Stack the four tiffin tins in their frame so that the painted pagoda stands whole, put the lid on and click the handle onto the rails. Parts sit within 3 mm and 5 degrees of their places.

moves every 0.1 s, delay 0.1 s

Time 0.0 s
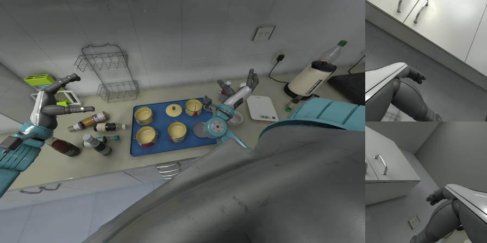C556 R550574351502495600592461496096t515488623i521606624m504606625e576606256 L420566321581509558550543425096t515512623i521394624m504394625e386577204 E466556

hold
B500500497
B498500488
B496500476
B495501464
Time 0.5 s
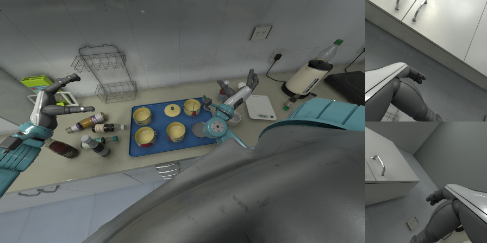C556 R550574351502495600592461496096t515488623i521606624m504606625e576606257 L420566321581509558550543424096t515512623i521394624m504394625e386577203 E466556

B494501454
B492501444
B491501436
B490501431
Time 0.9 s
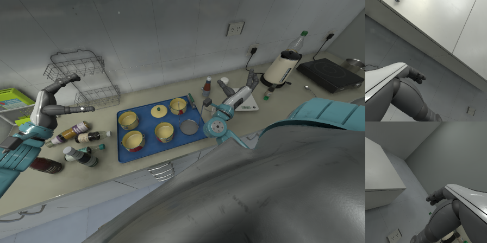C556 R550574351502495600592461496096t515488623i521606624m504606625e575606258 L420566321581509558550543424096t515512623i521394624m504394625e386577202 E466556

B490501427
B490501424
B489502424
B489502426
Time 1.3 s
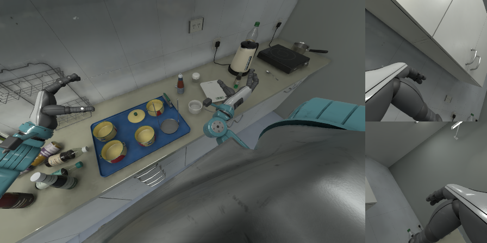C556 R550574351502495600592461496096t515488623i521606624m504606625e575606259 L420566321581509558550543424096t515512623i521394624m504394625e386577201 E466556

B490501429
B491501434
B492501442
B493501451
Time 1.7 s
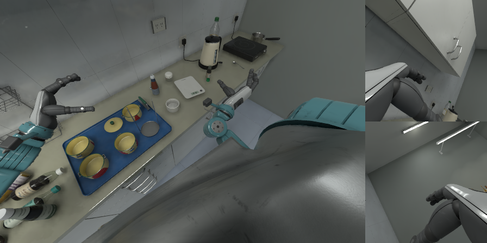C556 R550574351502495600592461496096t515488623i521606624m504606625e575606258 L420566321581509558550543424096t515512623i521394624m504394625e386577202 E466556

B495501461
B496501471
B498500483
hold
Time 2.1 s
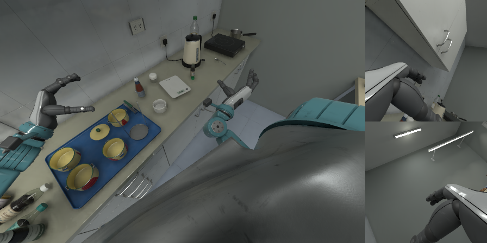C556 R550574351502495600592461496096t515488623i521606624m504606625e576606257 L420566321581509558550543424096t515512623i521394624m504394625e386577204 E466556

hold
hold
hold
hold
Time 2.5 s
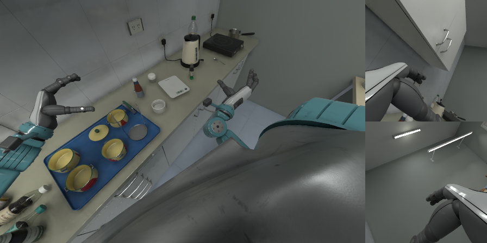C556 R550574351502495600592461496096t515488623i521606624m504606625e576606256 L420566321581509558550543424096t515512623i521394624m504394625e386577204 E466556

L498503495499501501500t500499500i500501500m500501500
L495508490498502504500t500494501i500506501m500507500
L491518486495504508500t500489501i500512501m500512500
L489528483493506512500t500486501i500514501m500512500
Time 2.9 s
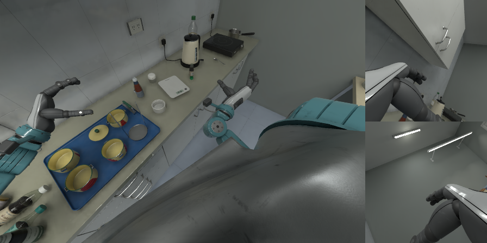C556 R550574351502495600592461496096t515488623i521606624m504606625e576606256 L418569318581514556546543423096t515509624i521398625m504398625e384575202 E466556

L488538481492506514500t500487500i500512500m500512500
L489545481491506514500t500488500i500511500m500512500
L490549482492506513500t500488500i500511500m500512500
L490549483493506512500t500486500i500512500m500512500
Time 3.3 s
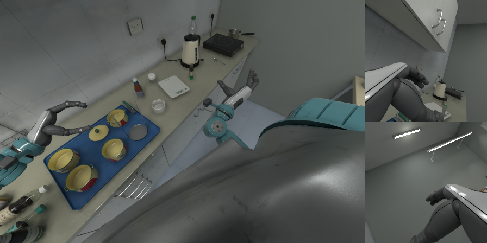C556 R550574351502495600592461496096t515488623i521606624m504606625e576606256 L414586310581535546531541414064t515493624i521414625m504413625e380567198 E466556

L491550484493506511500t500488500i500512500m500512500
L492550485493506511500t500490500i500512500m500512500
L493550486493505511500t500491500i500506500m500511500
L493550487493505512500t500498500i500506500m500505500
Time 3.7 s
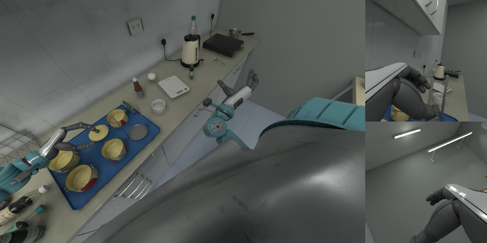C556 R550574351502495600592461496096t515488623i521606624m504606625e576606256 L410608303578552535517536408036t515479624i521429626m504427625e380567198 E466556

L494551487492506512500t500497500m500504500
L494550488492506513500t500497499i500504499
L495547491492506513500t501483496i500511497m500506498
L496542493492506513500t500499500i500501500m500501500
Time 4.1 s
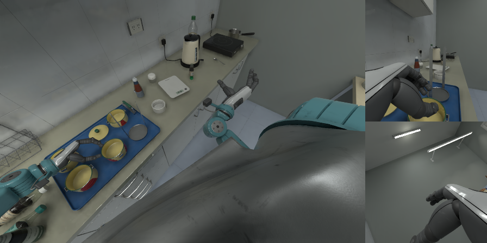C556 R550574351502495600592461496096t515488623i521606624m504606625e576606256 L407630297569569523504528404027t515475624i521434625m504433625e381570202 E466556

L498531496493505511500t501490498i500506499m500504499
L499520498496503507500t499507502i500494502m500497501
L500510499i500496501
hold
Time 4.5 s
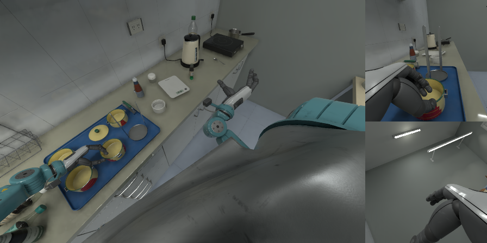C556 R550574351502495600592461496096t515488623i521606624m504606625e576606256 L406643295561578513495520402018t516469623i521436625m504435625e383571207 E466556

hold
hold
L497499500500496500500
L494498499500491500500
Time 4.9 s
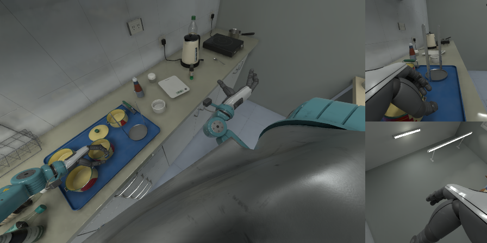C556 R550574351502495600592461496096t515488623i521606624m504606625e576606256 L406643295561578513495520402026t515474624i521433626m504433625e383572208 E466556

L493498499500487500500
L494499499500485500500
L494499499500484500500
L494498498500483500500
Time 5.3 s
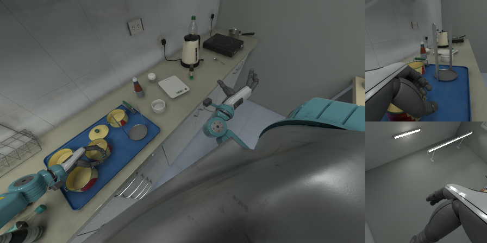C556 R550574351502495600592461496096t515488623i521606624m504606625e576606256 L403642295557579524514520403026t515474624i521433626m504433625e382571202 E466556

L494498499500483500500
L494499499500484500500
L494499499500486500500
L495499499500489500500
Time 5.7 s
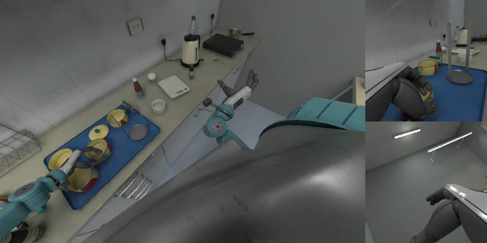C556 R550574351502495600592461496096t515488623i521606624m504606625e576606256 L400642295550579537537519409026t515474624i521433626m504433625e382571195 E466556

L497499500500493500500
hold
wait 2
L500500499
L498500498 B499500498
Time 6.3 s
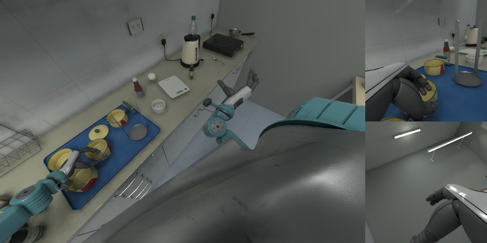C556 R550574351502495600592461496096t515488623i521606624m504606625e576606256 L399641295546579541545519413026t515474624i521433626m504433625e382572193 E466556

L495500497500499500500 B498499495
L493500495500498500500 B498498492
L492500494500498500500 B497498490
L491500493500498500500 B496498487
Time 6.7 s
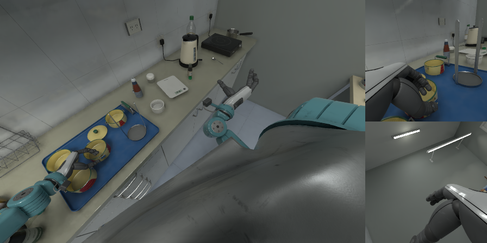C556 R550573351502495600592461496096t515488623i521606624m504606625e576606257 L397641294546579542546519413026t515474624i521433626m504433625e383572191 E466556

L488500490500497500500 B496498485
L487500488500496500500 B495497483
L486500488500496500500 B494497482
L485500487500496500500 B494497480
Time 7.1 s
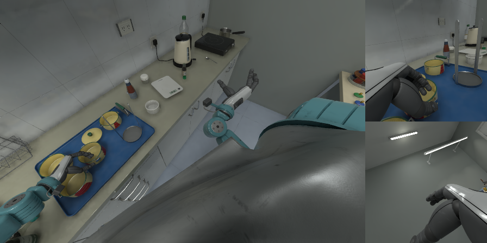C556 R550574351502495600592461496096t515488623i521606624m504606625e576606256 L392641290544579544549519415026t515474624i521433626m504433625e383572187 E466556

L484500485500495500500 B494497479
L483501484500495500500 B493496478
L483500484500495500500 B493496477
L484500484500495500500 B493496477
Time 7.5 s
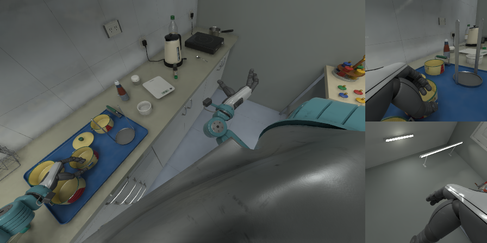C556 R550574351502495600592461496096t515488623i521606624m504606625e576606256 L385641284541579546555519419026t515474624i521433626m504433625e384571181 E466556

L484500483500495500500 B493497477
L484500483500496500500 B493497478
L486500483500496500500 B494497479
L486500484500496500500 B494496479
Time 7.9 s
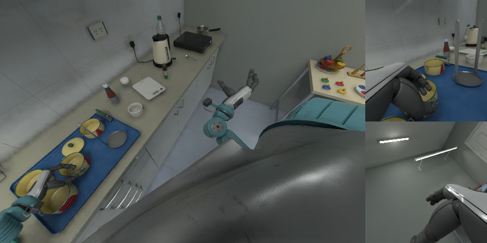C556 R550574351502495600592461496096t515488623i521606624m504606625e576606256 L378641277538578549560519423026t515474624i521433626m504433625e386571175 E466556

L487500486500496500500 B494496480
L489500487500496500500 B495497482
L490500487500496500500 B495498484
L491501488500497500500 B496498486
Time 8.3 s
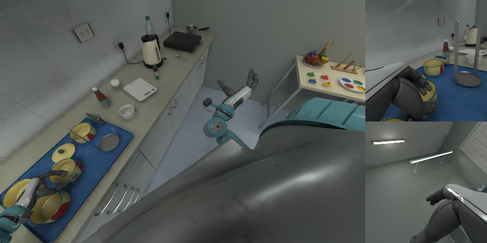C556 R550574351502495600592461496096t515488623i521606624m504606625e576606256 L373641271535578551565519426026t515474624i521433626m504433625e388571170 E466556

L492500490500498500500 B496498488
L494500493500498500500 B497498491
L496500495500498500500 B498499493
L498501497
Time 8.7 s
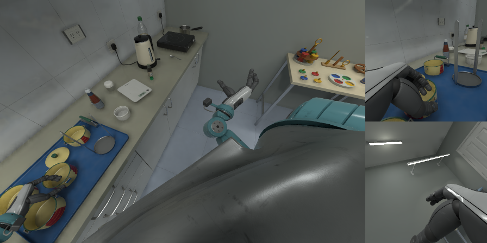C556 R550574351502495600592461496096t515488623i521606624m504606625e576606256 L369641266533578552567519429026t515474624i521433626m504433625e389570167 E466556

L498500499 B500500499
hold
hold
hold
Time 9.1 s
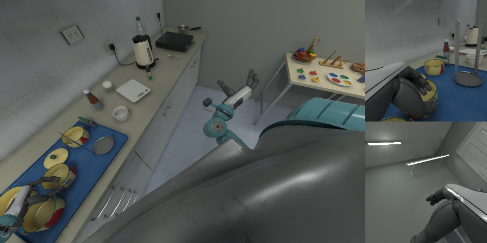C556 R550574351502495600592461496096t515488623i521606624m504606625e576606256 L369641266533578553568519429026t515474624i521433626m504433625e390570166 E466556

hold
L500500504497497501500
L501499507494493502500
L501498508492489503500
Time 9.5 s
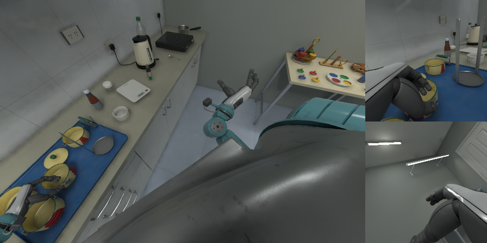C556 R550573351502495600592461496096t515488623i521606624m504606625e576606256 L369641267530580552570518431026t515474624i521433626m504433625e389570167 E466556

L501499507490486504500
L502499507489485505500
L502499507489485505500
L502499507489485505500
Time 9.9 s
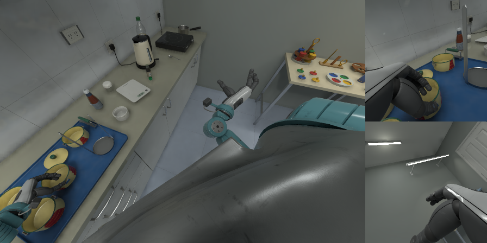C556 R550574351502495600592461496096t515488623i521606624m504606625e576606256 L369641269515588544582514444026t515474624i521433626m504433625e385566171 E466556

L502500507488485505500
L501500507488485505500
L501500507489485504500
L501499507490486504500
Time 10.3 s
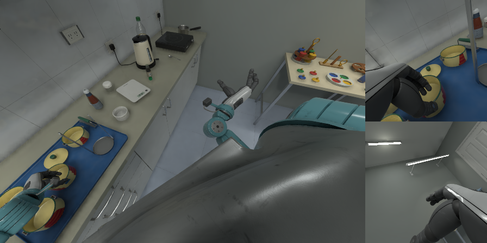C556 R550574351502495600592461496096t515488623i521606624m504606625e576606256 L369641272501595531591512461026t515474624i521433626m504433625e385571178 E466556

L501499506491488504500
L500500503494493503500
hold
hold
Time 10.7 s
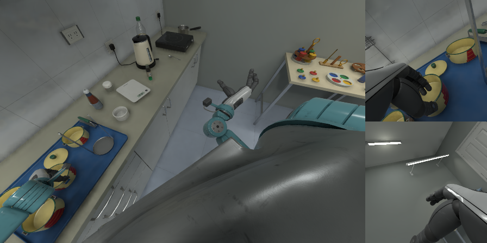C556 R550574351502495600592461496096t515488623i521606624m504606625e576606256 L369641273493598520595512473026t515474624i521433626m504433625e386577186 E466556

hold
hold
L501500502 B501500501
L503500503500501500500 B501501504
L504500505 B502501507
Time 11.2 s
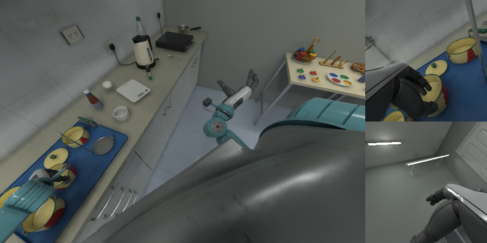C556 R550574351502495600592461496096t515488623i521606624m504606625e576606256 L369641274493598520595512473026t515474624i521433626m504433625e386577187 E466556

L506500507500502500500 B503501509
L508500509500503500500 B504502511
L510500511500503500500 B504502514
L510500512500503500500 B505502516
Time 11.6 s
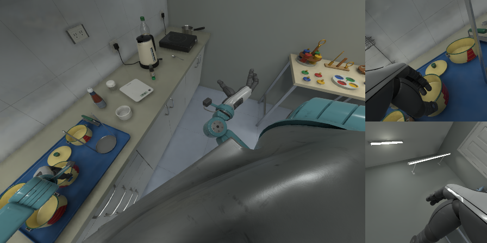C556 R550574351502495600592461496096t515488623i521606624m504606625e576606256 L371641276494598520595512470026t515474624i521433626m504433625e387578189 E466556

L512500513500504500500 B506503518
L514500515500504500500 B506503519
L515500515500504500500 B506503520
L517500515500505500500 B507503521
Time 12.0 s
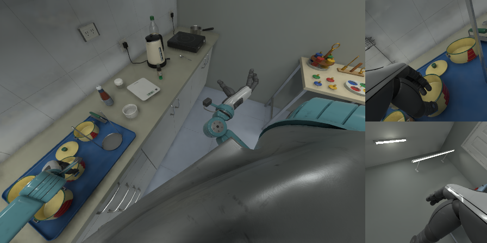C556 R550574351502495600592461496096t515488623i521606624m504606625e576606256 L377641282495598520593512465026t515474624i521433626m504433625e388581193 E466556

L518500515500505500500 B507504523
L517500516500505500500e503504514 B507504523
L517500515500505500500e502503514 B508504523
L518500515500505500500 B508503523
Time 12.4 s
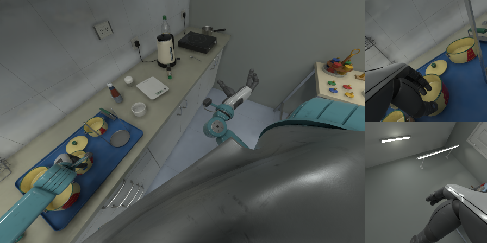C556 R550574351502495600592461496096t515488623i521606624m504606625e576606256 L384641288496598521590512459026t515474624i521433626m504433625e390584198 E466556

L517500515500504499500 B507503522
L517500514500504499500 B506503521
L517500512500504500500 B506503520
L516500511500504500500 B506503519
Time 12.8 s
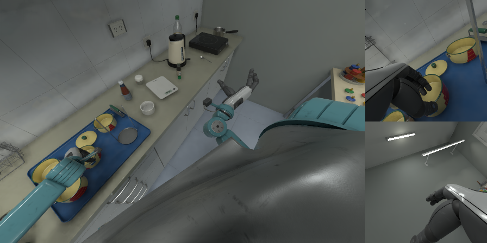C556 R550573351502495600592461496096t515488623i521606624m504606625e576606256 L391641295498598521587512453026t515474624i521433626m504433625e392586203 E466556

L514500510500504500500 B506503517
L512500508500503500500 B505503515
L511500507500503500500 B504502513
L509500506 B503501511
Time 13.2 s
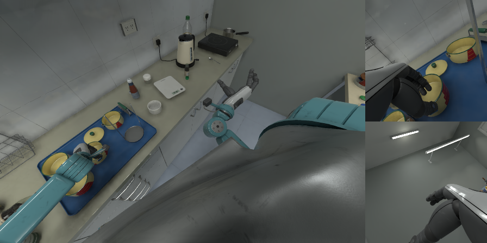C556 R550573351502495600592461496096t515488623i521606624m504606625e576606256 L397641299499598521585512448026t515474624i521433626m504433625e394587207 E466556

L507500505500501500500 B503501508
L505500503500501500500 B502501505
L502500501
hold
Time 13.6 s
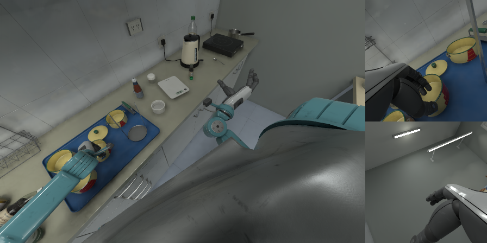C556 R550573351502495600592461496096t515488623i521606624m504606625e576606256 L400641301500598521584512446026t515474624i521433626m504433625e395588209 E466556

hold
hold
hold
hold
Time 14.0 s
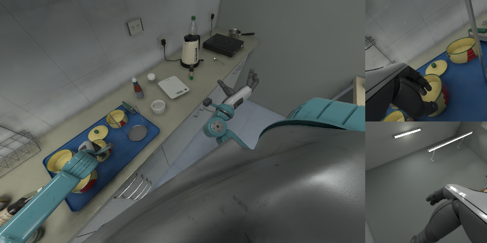C556 R550573351502495600592461496096t515488623i521606624m504606625e576606256 L401641301500598521583512446026t515474624i521433626m504433625e395588209 E466556

hold
L501500502498496502500
L502500504495492505500
L503500506493489506500
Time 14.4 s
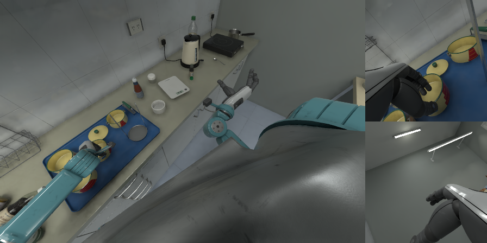C556 R550573351502495600592461496096t515488623i521606624m504606625e576606257 L401641302497598519585512449026t515474624i521433626m504433625e396589210 E466556

L503500507492487507500
L503499507491486507500
L503500507491487507500
L503500507492487507500
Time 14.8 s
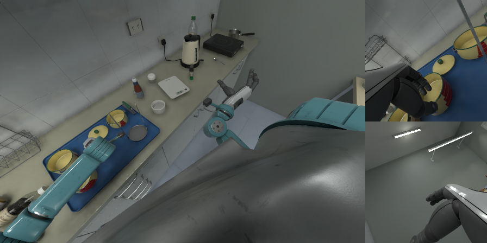C556 R550573351502495600592461496096t515488623i521606624m504606625e576606256 L401641304485599505592516464026t515474624i521433626m504433625e403591222 E466556

L503500507492487507500
L502499507492487507500
L502500507492487507500
L502500507492487507500
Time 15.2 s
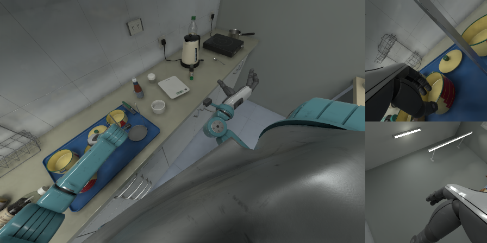C556 R550573351502495600592461496096t515488623i521606624m504606625e576606256 L402641306476596489596522480026t515474624i521433626m504433625e413591235 E466556

L503501507492487506500
L502500507493489505500e524486530
L502500506495492504500e518485524
L501500503497496503500
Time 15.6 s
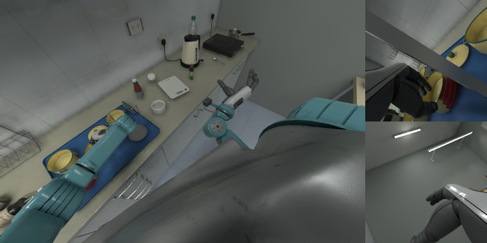C556 R550573351502495600592461496096t515488623i521606624m504606625e576606256 L403641308471592474596528494026t515474624i521433626m504433625e424587248 E466556

L500500501
hold
hold
L499505499
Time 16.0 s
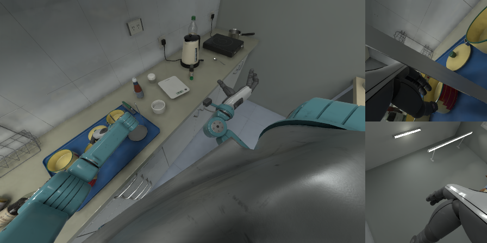C556 R550573351502495600592461496096t515488623i521606624m504606625e576606256 L403641309470591472595530495026t515474624i521433626m504433625e427584252 E466556

L499511498
L500516499e504498503
L500519500e506496506
L499517500e508496506
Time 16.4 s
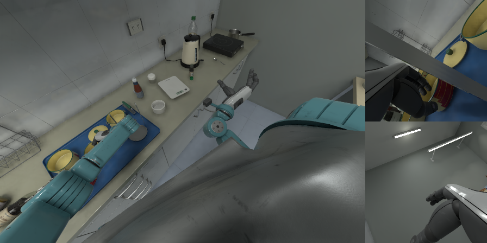C556 R550573351502495600592461496096t515488623i521606624m504606625e576606256 L403646308470591472595530495026t515474624i521433626m504433625e428585252 E466556

L500513500t500496500i500504500m500503500e508498504
L500508500t500494500i500506500m500505500e505498503
L501505500t500494500i500506500m500505500e503498503
Lt500495500i500506500m500505500e501499502
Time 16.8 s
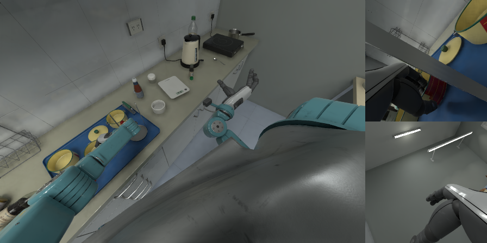C556 R550573351502495600592461496096t515488623i521606624m504606625e576606256 L403651308470591472595530495018t515470625i521437626m504436625e431583255 E466556

Lt500495500i500506500m500505500
Lt500495500i500506500m500505500
L499500500t500495500i500503500m500505500
Lt500495500i500500499m500505500
